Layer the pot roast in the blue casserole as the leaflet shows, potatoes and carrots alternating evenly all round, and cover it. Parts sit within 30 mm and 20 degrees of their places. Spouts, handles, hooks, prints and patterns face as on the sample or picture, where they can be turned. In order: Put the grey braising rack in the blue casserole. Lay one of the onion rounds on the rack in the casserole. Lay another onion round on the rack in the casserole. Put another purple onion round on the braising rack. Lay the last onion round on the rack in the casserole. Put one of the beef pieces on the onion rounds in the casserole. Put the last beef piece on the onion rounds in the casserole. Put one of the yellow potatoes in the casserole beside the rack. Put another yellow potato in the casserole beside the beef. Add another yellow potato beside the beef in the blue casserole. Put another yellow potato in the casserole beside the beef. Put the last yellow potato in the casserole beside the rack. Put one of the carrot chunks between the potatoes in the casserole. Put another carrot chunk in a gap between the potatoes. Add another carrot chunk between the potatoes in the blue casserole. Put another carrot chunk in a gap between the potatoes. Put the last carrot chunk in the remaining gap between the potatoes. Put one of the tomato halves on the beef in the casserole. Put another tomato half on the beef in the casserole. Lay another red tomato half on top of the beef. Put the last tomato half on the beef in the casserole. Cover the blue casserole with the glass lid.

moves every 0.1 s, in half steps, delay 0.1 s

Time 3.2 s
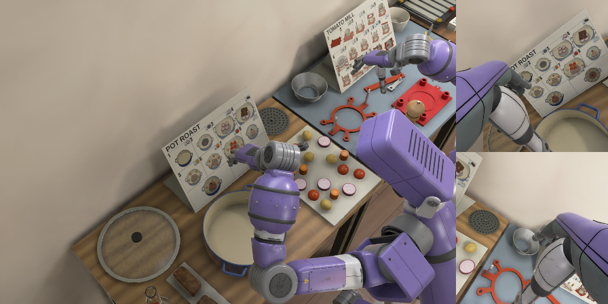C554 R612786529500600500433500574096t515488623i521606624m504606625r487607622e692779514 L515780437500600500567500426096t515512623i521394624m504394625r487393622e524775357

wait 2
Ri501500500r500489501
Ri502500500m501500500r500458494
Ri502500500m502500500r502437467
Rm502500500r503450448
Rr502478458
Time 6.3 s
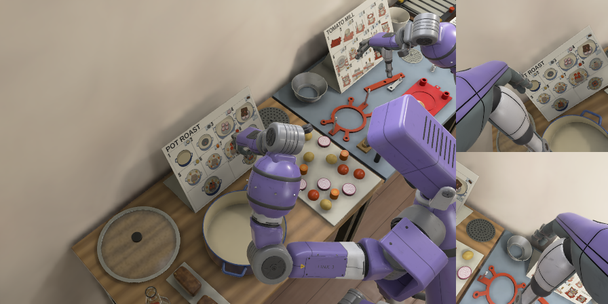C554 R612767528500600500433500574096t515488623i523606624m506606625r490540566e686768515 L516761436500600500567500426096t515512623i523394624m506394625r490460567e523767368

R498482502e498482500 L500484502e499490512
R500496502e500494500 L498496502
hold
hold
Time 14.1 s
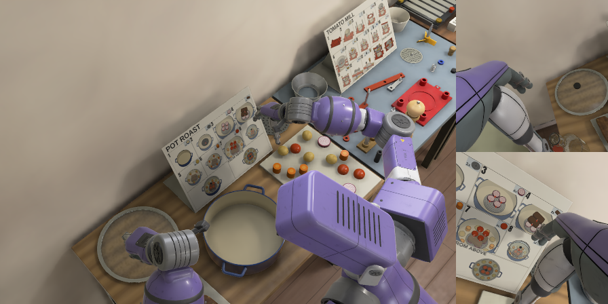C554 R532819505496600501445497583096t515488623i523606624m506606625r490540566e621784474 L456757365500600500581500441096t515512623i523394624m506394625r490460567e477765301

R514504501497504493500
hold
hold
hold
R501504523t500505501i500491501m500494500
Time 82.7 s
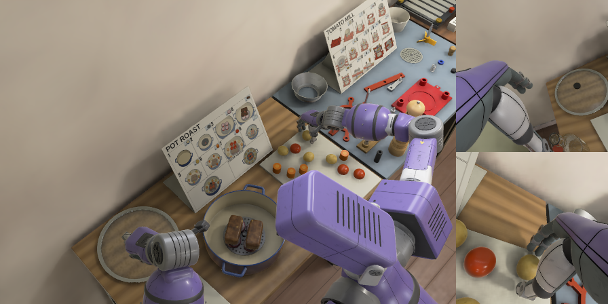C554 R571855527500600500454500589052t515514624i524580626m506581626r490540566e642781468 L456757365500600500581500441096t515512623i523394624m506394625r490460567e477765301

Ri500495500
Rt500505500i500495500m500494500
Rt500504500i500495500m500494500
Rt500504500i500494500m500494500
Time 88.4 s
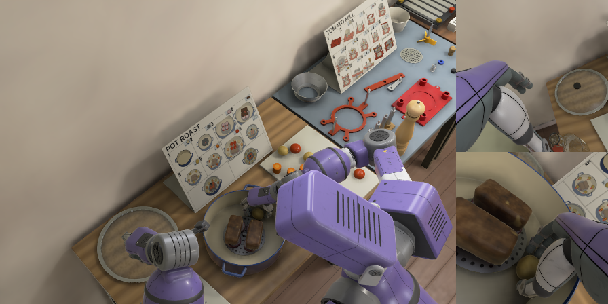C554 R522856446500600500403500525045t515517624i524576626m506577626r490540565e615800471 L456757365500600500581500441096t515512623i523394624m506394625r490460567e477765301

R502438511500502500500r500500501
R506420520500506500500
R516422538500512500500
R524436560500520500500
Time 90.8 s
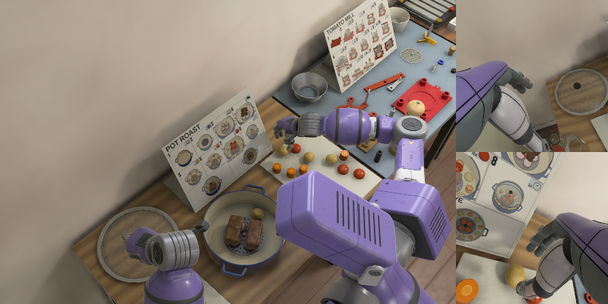C554 R547843510500600500454500589050t515515624i524579626m506580626r490540566e632786472 L456757365500600500581500441096t515512623i523394624m506394625r490460567e477765301

R500556500e492512500
R500538500
R500516500502500500500
hold
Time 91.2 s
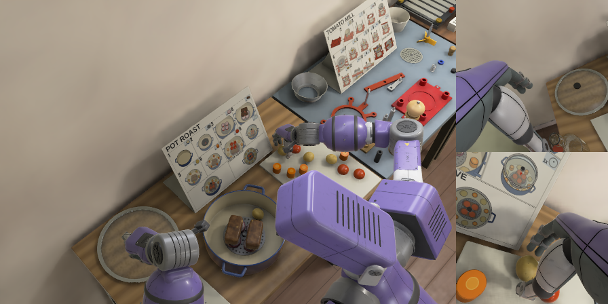C554 R547855510500600500454500589052t515513624i524580626m506581626r490540566e631789472 L456757365500600500581500441096t515512623i523394624m506394625r490460567e477765301

R500500500
hold
Rt500504500i500497500m500496500
Rt500506500i500495500m500494500
Ri500495500
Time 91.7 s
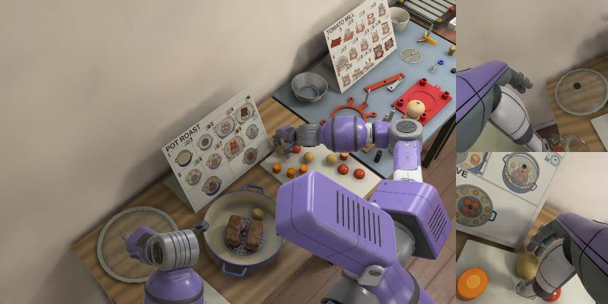C554 R547855510500600500454500589048t515515624i524579626m506579626r490540566e631789471 L456757365500600500581500441096t515512623i523394624m506394625r490460567e477765301

Rt500505500i500494500m500494500
Rt500504500i500494500m500494500
Rt500504500i500494500m500494500
Rt500501500i500499500m500494500
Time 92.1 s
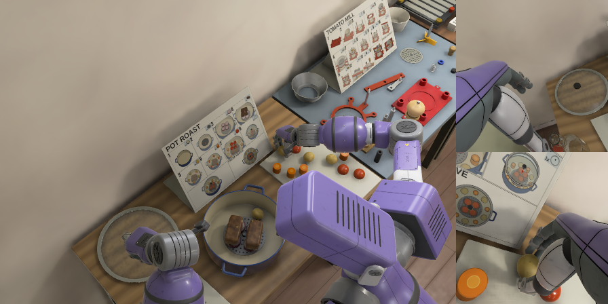C554 R547855510500600500454500589036t515520625i524572626m506571626r490540566e631789471 L456757365500600500581500441096t515512623i523394624m506394625r490460567e477765301

Rt500499500m500494500
Rt500504499i500496499m500498499
Rt501510498i499494499m500497498r500501498
R500496500t500508499i500496500m500499499r500500497
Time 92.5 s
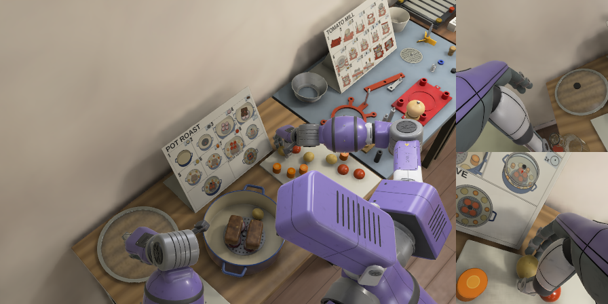C554 R547855510500600500454499589034t515520625i524570625m506568626r490540566e631789471 L456757365500600500581500441096t515512623i523394624m506394625r490460567e477765301

R497476497i500497499m500498499r500500497
R491452494i500496499r500500497
R485446486498502500500t501507499i499496499m500497499r500500497
R481456484r500500497
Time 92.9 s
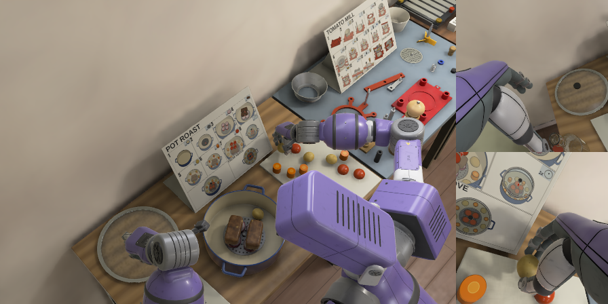C554 R546848509500600500454500589033t514521624i524570625m506568626r490540562e631788472 L456757365500600500581500441096t515512623i523394624m506394625r490460567e477765302

R486474489r500501498
R495490495t501508499r500501498
hold
Rr500501498
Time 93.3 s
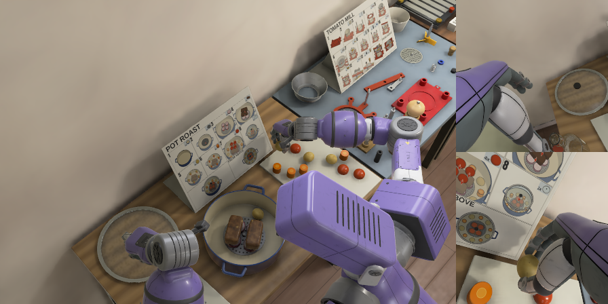C554 R544844507500600499455500589033t515521624i524570626m506568626r490541559e630787472 L456757365500600500581500441096t515512623i523394624m506394625r490460567e477765301

R497498497i500495499m500496499
R483486486
R468470470502502498500t502508499
R449464452502504498500t502509498i499495499
R438464437500506500500r500501499e439508509
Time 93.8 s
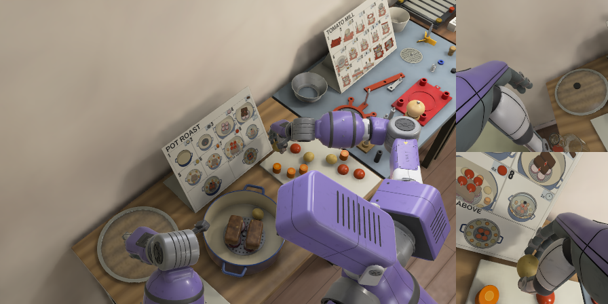C554 R541841505500600500455500589033t515521625i524570626m506568626r490542557e627788473 L456757365500600500581500441096t515512623i523394624m506394625r490460567e477765302

R432470428500508500500e425508508
R431476424500508500500m500496498
R432484420500508500500
R432488418500508500500
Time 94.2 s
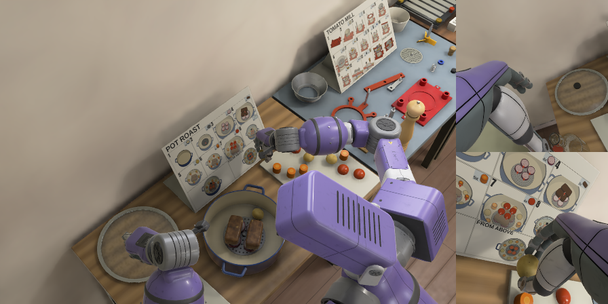C554 R526834489500600500460500592033t516521624i524570626m506568626r490543556e612790474 L456757365500600500581500441096t515512623i523394624m506394625r490460567e477765301

R435494414500508500500t500509499r500500499
R437498413500508500500e404514479
R438500411500508500500e406512473
R441502412500508500500e407512467
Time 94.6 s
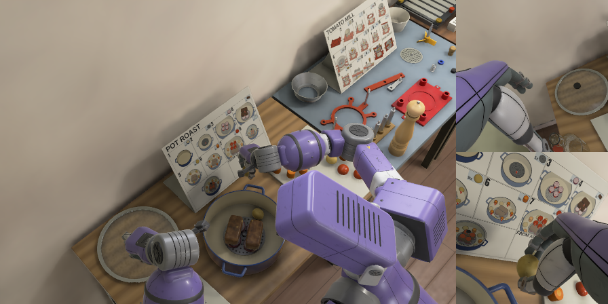C554 R512832471500600501466499594033t515521624i524570626m506568625r490543556e592794471 L456757365500600500581500441096t515512623i523394624m506394625r490460567e477765301

R444506408498508500500e410512462
R449510407498508500500e412494460
R451514405500508500500e418474462
R455520406500508500500e419464458
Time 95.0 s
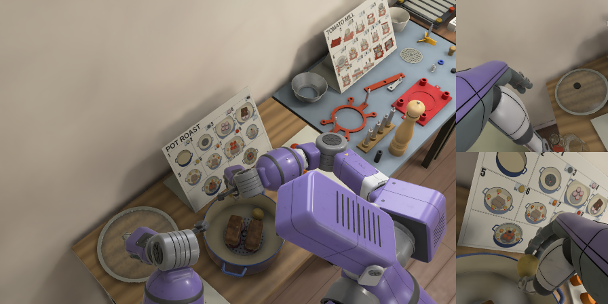C554 R500834451500600500472500596033t515521625i524570626m506568625r490543555e573796464 L456757365500600500581500441096t515512623i523394624m506394625r490460567e477765302

R457528407500508500500e421466450
R462538410500506500500e426470445
R467552417500504500500e435478443
R473562429498504500500e451506444
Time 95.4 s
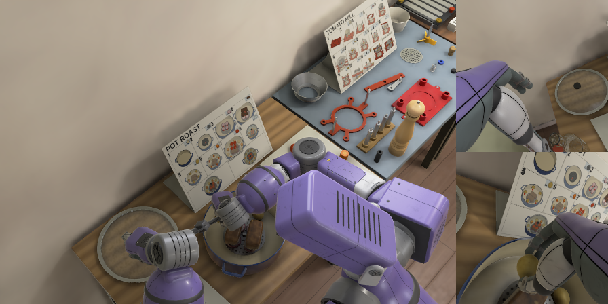C554 R491840431500600501477499597033t515521625i524570626m506568625r490543555e556789453 L456757365500600500581500441096t515512623i523394624m506394625r490460567e477765301

R481566447e469528454
R490562469e486532470
R497548487
R499532496
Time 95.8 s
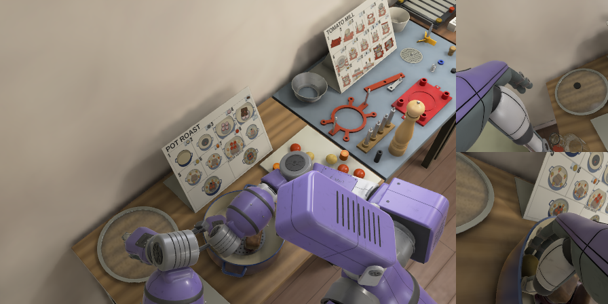C554 R487853420501600500479500598033t515521625i524570626m506568625r490543555e548792443 L456757365500600500581500441096t515512623i523394624m506394625r490460567e477765301

R500516498t502510498m500497499
hold
R500504500500500500500
hold
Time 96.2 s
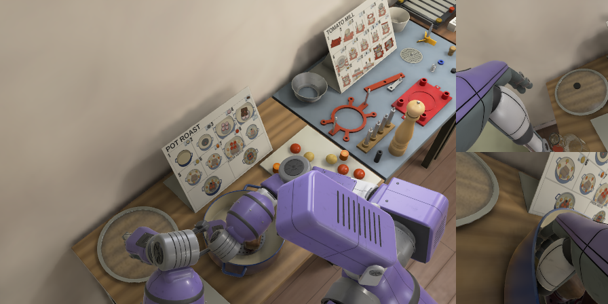C554 R487857419500600500479500598032t515522624i524570625m506569625r490543555e548794442 L456757365500600500581500441096t515512623i523394624m506394625r490460567e477765301

Rt502507499i499496499
Rt501502500i500499500m500499500
Rt500499500i500501500m500501500
Rt500499500i500501500m500502500
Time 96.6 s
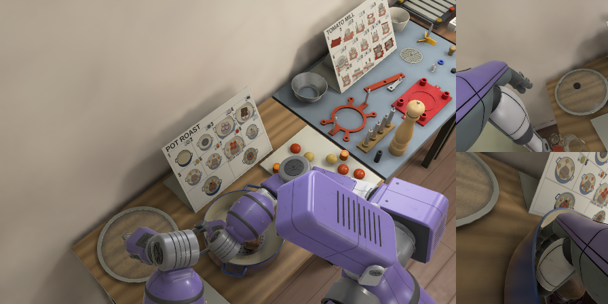C554 R487857419500600500479500598034t515521624i524570625m506569625r490543555e548794442 L456757365500600500581500441096t515512623i523394624m506394625r490460567e477765301

Rt500498500i500502500m500502500
Rt500498500i500503500m500503500
Rt500496500i500505500m500506500r500499502
Rt500498500r500499505
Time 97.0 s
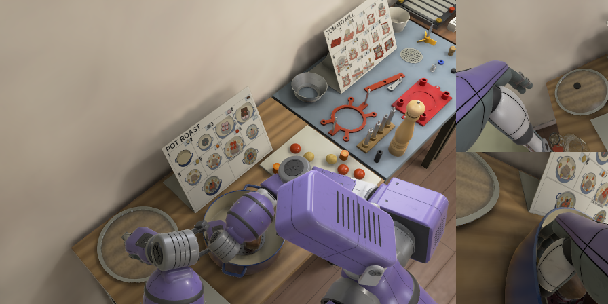C554 R487858419501600500479500598039t515518624i524573625m506572625r490543556e548795442 L456757365500600500581500441096t515512623i523394624m506394625r490460567e477765301

Rr500497506
Rr500498506
R500496500r500499505
R502482502r500500504
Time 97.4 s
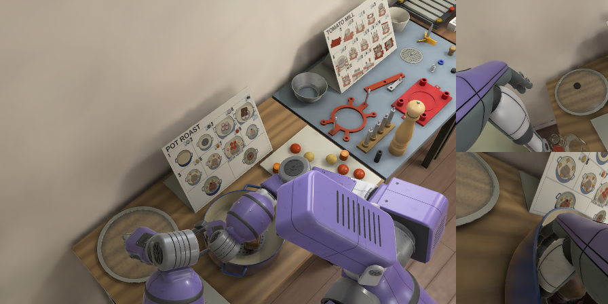C554 R487857419501600500479500598044t514517624i524577625m506576625r490540563e548795442 L456757365500600500581500441096t515512623i523394624m506394625r490460567e477765301

R507464508500498500500
R520444519500494500500
R540434533500490500500e533456554
R559436548500486500500e552436573
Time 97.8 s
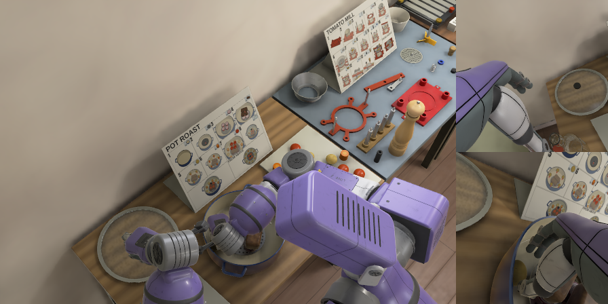C554 R489848422500600500476500597045t514517624i524577625m506576625r490540566e550791446 L456757365500600500581500441096t515512623i523394624m506394625r490460567e477765301

R573448559500482500500e571440579
R582464565500476498500e591456579
R586474568500474498500e607470574
R586482568500474498500e619476567
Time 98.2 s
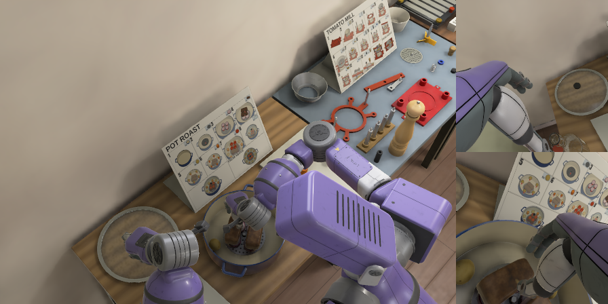C554 R505838435500600501462499592045t514517624i524577625m506576625r490540566e565780462 L456757365500600500581500441096t515512623i523394624m506394625r490460567e477765301

R588488568500472498500e631478557
R589492569498470500500e650494545
R589494569498468500500e660500529
R589498571500470500500e667492514
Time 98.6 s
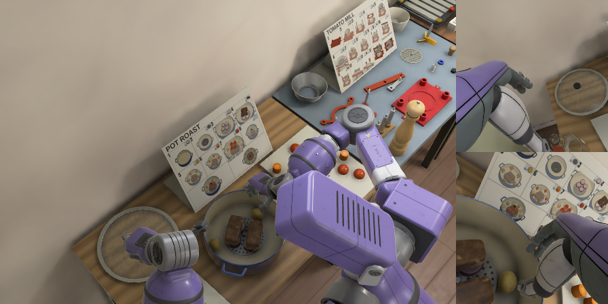C554 R524836449500600500443500582045t514517624i524577625m506576625r490540566e593776475 L456757365500600500581500441096t515512623i523394624m506394625r490460567e477765301

R589500571500470500500
R589500571500468498500
R589498572500468498500
R589500571500468500500
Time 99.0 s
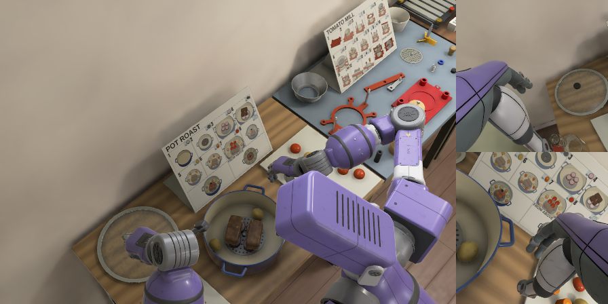C554 R541836462500600500427500569045t514517624i524577625m506576625r490540566e628775474 L456757365500600500581500441096t515512623i523394624m506394625r490460567e477765302

R591500571500470500500
R589500571500470500500
R585500570500470500500
R589502571500470498500
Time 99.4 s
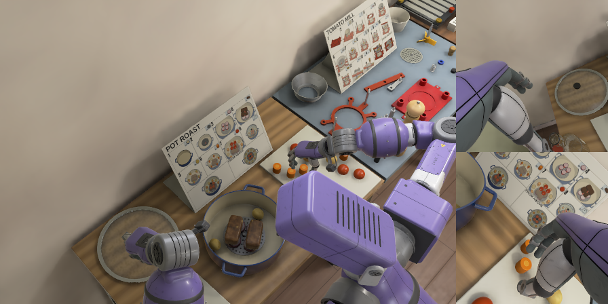C554 R562835479500600500412500548045t514517624i524577625m506576625r490540566e655775461 L456757365500600500581500441096t515512623i523394624m506394625r490460567e477765302

R588502568500472498500e546498459
R586502568500474500500e534506466
R582504565500476500500e524510476
R568508554502482500500
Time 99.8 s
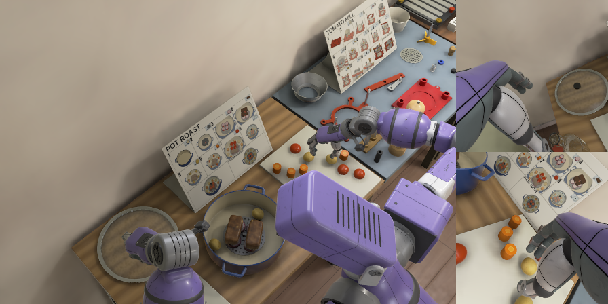C554 R579836492500600500405500532045t514517624i524577625m506576625r490540566e666775451 L456757365500600500581500441096t515512623i523394624m506394625r490460567e477765301

R549508537502486500500
R526506520
hold
hold
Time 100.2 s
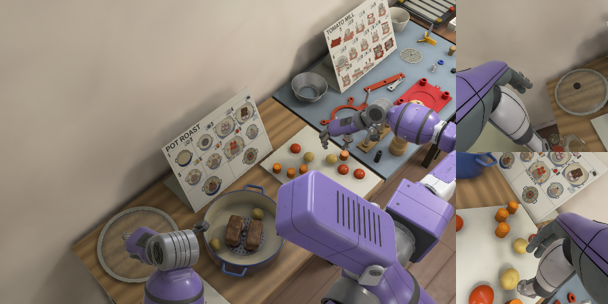C554 R590837501499600500402499522045t514517624i524577625m506576625r490540566e668776449 L456757365500600500581500441096t515512623i523394624m506394625r490460567e477765301

hold
R500524498498500498500t501496500i500504500m500504500
R500550498
R500566500t500497500
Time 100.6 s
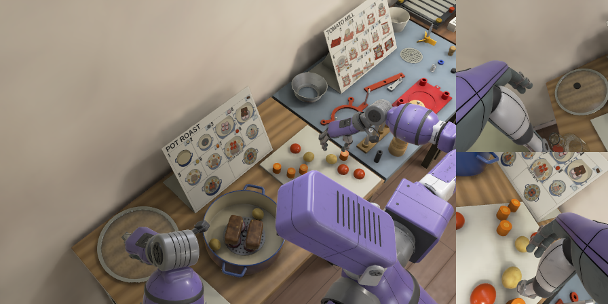C554 R590841500501600500402501522048t515515624i524579625m506578625r490540566e668776450 L456757365500600500581500441096t515512623i523394624m506394625r490460567e477765301

R502570500t500499500
R502554500
R502536500
R500518500
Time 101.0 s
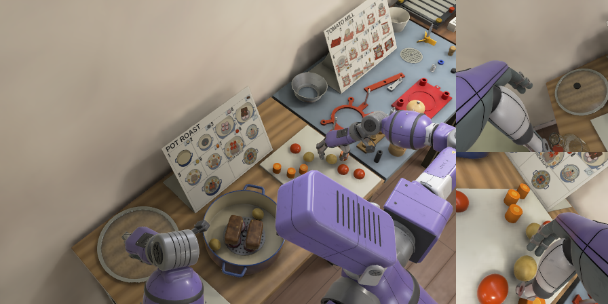C554 R590853500501600500402501522052t515513624i524580625m506580625r490540566e665776453 L456757365500600500581500441096t515512623i523394624m506394625r490460567e477765301

hold
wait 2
Rt500505500i500495500m500495500
hold
Rt500505500i500495500m500495500
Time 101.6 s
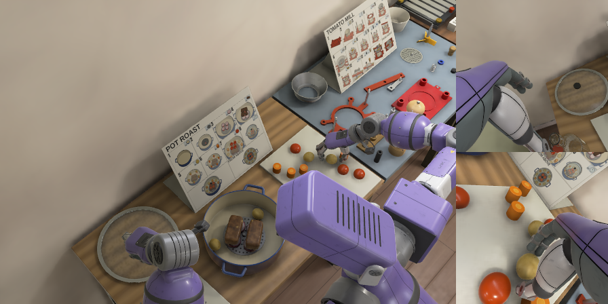C554 R590855500501600500402501522050t515514624i524579625m506579625r490540566e664776454 L456757365500600500581500441096t515512623i523394624m506394625r490460567e477765301

Rt500504500i500495500m500495500
Rt500504500i500495500m500495500
Rt500504500i500495500m500495500
Rt500504500i500494500m500495500
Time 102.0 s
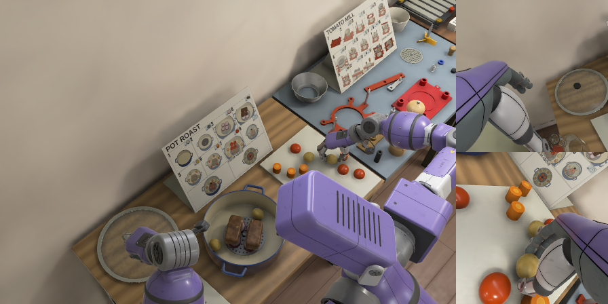C554 R590855500501600500402501522037t515520624i524572626m506572625r490540566e664776454 L456757365500600500581500441096t515512623i523394624m506394625r490460567e477765301

Rt500502500i500499500m500499500
Rt500506499i499498499m500498499r500500499
Rt501510498i499497499m500497498r500500497
R497486497
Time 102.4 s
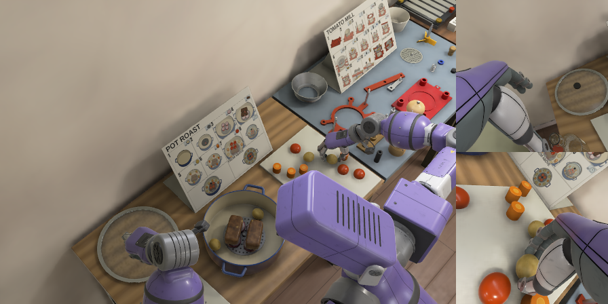C554 R590855500501600500402501522036t515520625i524571626m506571626r490540566e664776454 L456757365500600500581500441096t515512623i523394624m506394625r490460567e477765301

R493462494500498500500t501510498i500495499m500495499r500500497
R488448491502496502500i500494499r500500497
R480450488502494500500
R482464490500496500500r500500497e502502500
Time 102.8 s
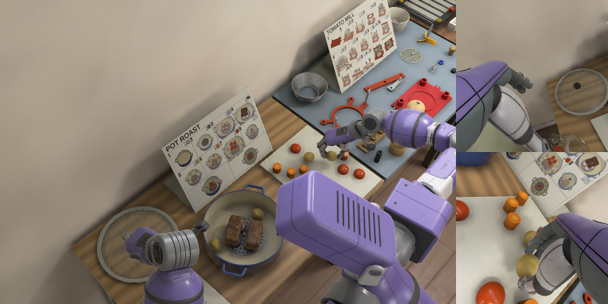C554 R589848499500600500402500521034t515521624i524571625m506570625r490540562e666775452 L456757365500600500581500441096t515512623i523394624m506394625r490460567e477765301

R491484496e500504502
Ri499495499r500501497e500504502
hold
hold
R480482488500494500500r500501499
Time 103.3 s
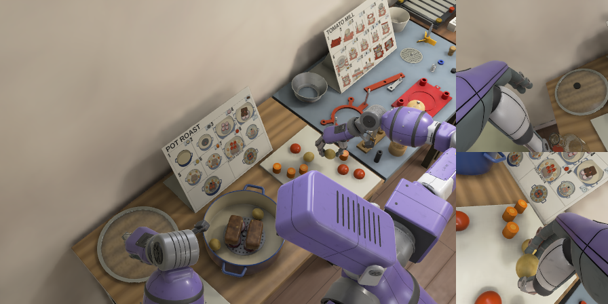C554 R586844498500600500402500519034t515521624i524570625m507570625r490541557e666776452 L456757365500600500581500441096t515512623i523394624m506394625r490460567e477765302

R458466475498486502500
R435460461498478500500
R418462452500474500500r500501499
R410470446500468500500
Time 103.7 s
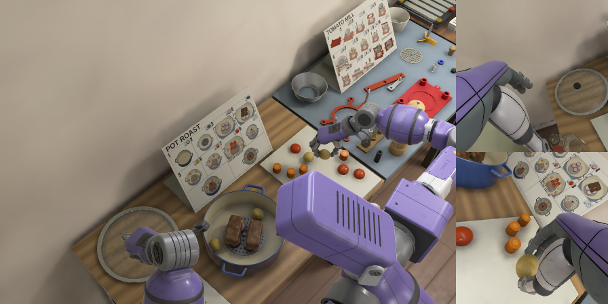C554 R578838493500600500400500510034t515521624i524570625m507570625r490542557e663775455 L456757365500600500581500441096t515512623i523394624m506394625r490460567e477765302

R406476443500466500500
R404484442500464500500
R404490444500462502500
R406494445500462502500
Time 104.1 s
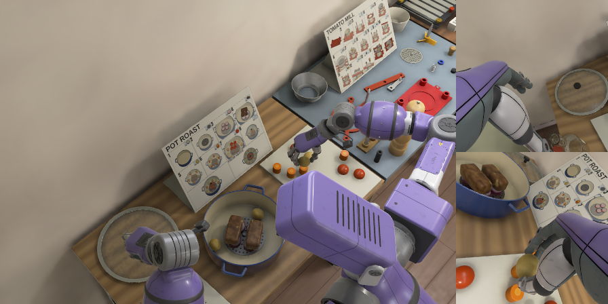C554 R559833481500600500401500485034t515521624i524570625m507570625r490543556e651774464 L456757365500600500581500441096t515512623i523394624m506394625r490460567e477765302

R408496445500462500500e409492542
R408498443500462500500e402488536
R406498443500462502500
R408500445500464502500
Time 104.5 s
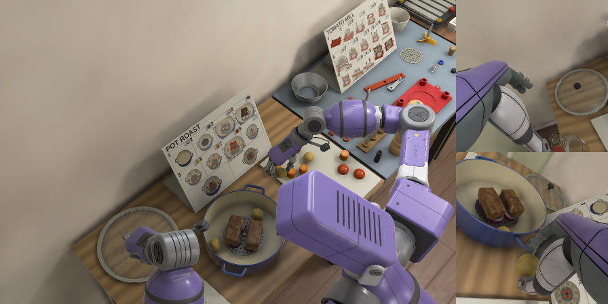C554 R541832471500600500408500461034t515521624i524570625m507570625r490543556e631773473 L456757365500600500581500441096t515512623i523394624m506394625r490460567e477765301

R408500445500464500500
R406500443500464500500e382500505
R403504440500466502500e382502495
R408514445500470502500e388510486
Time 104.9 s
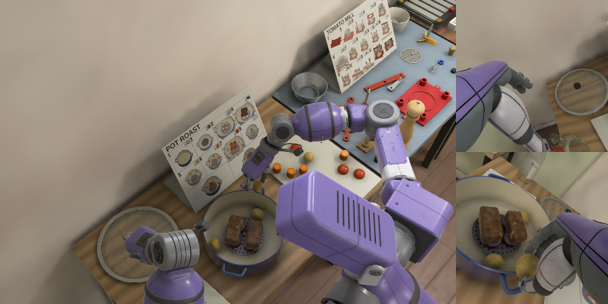C554 R518832457500600500425500434034t515521624i524570625m507570625r490543556e606773476 L456757365500600500581500441096t515512623i523394624m506394625r490460567e477765302

R415532449500472500500
R433562459500480500500
R450580469502486502500
R473586484
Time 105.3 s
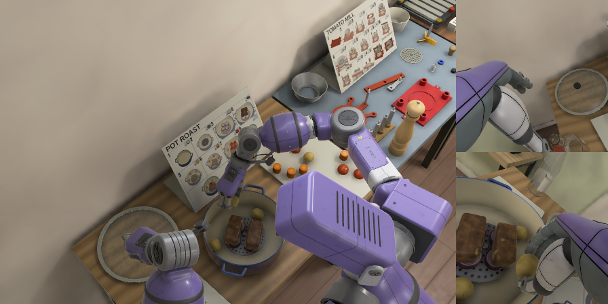C554 R500839446500600499439500420034t515521624i524570625m507570625r490543556e584778472 L456757365500600500581500441096t515512623i523394624m506394625r490460567e477765302

R491570496e482532488
R500552500e491520494
R502536500
R502518500
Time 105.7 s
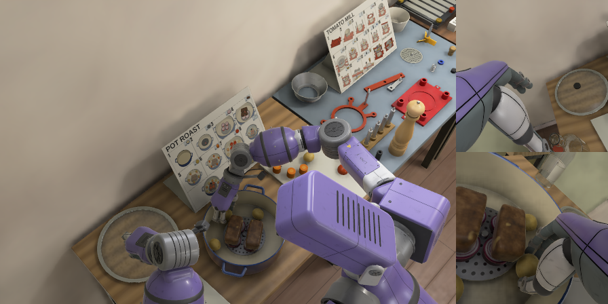C554 R496853444500600500442500419034t515521624i524570625m507570625r490543556e578786469 L456757365500600500581500441096t515512623i523394624m506394625r490460567e477765302

hold
hold
Rt501507499i499496499m500497499
Rt500502500i500499500m500499500
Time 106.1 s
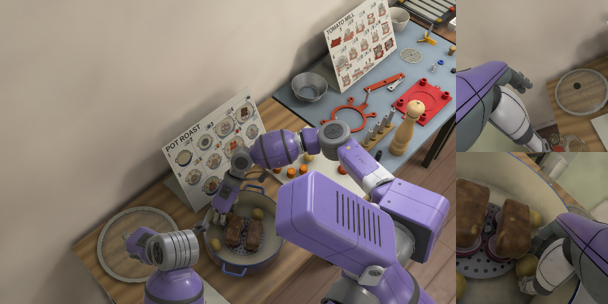C554 R496857444500600500442500419034t515521624i524570625m507570625r490543556e578787469 L456757365500600500581500441096t515512623i523394624m506394625r490460567e477765302

Rt500499500i500501500m500501500
Rt500499500i500501500
Rt500498500i500502500m500502500
Rt500498500i500503500m500503500
